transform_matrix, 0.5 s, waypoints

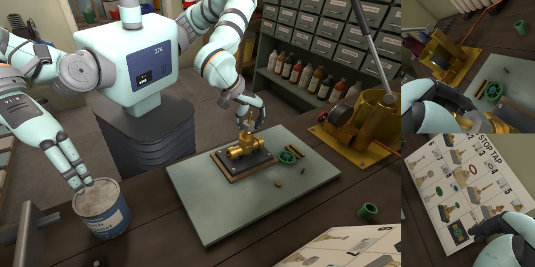R 393 -408 294, 0 0 -100, 100 0 0, 81, tips 13 -10 103, 18 89 104, 3 90 105. L 485 -6 163, 0 0 -100, -62 -78 0, 30, tips 13 -18 105, 20 -60 105, 5 -60 106. Base. Camera 679 -439 533, -49 58 -66, 77 63 -2
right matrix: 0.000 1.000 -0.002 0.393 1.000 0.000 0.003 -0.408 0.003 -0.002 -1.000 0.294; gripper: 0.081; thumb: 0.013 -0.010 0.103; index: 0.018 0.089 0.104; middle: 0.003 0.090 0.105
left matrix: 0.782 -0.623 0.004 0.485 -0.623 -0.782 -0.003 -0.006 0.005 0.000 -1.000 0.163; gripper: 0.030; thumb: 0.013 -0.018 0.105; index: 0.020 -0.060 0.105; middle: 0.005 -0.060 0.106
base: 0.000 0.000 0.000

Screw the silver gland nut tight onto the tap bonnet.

right matrix: 0.000 1.000 -0.002 0.393 1.000 0.000 0.001 -0.407 0.001 -0.002 -1.000 0.294
left matrix: 0.542 -0.840 0.002 0.485 -0.840 -0.542 -0.001 -0.006 0.002 -0.001 -1.000 0.163; gripper: 0.011; thumb: 0.014 -0.034 0.101; index: 0.019 -0.053 0.104; middle: 0.005 -0.053 0.103
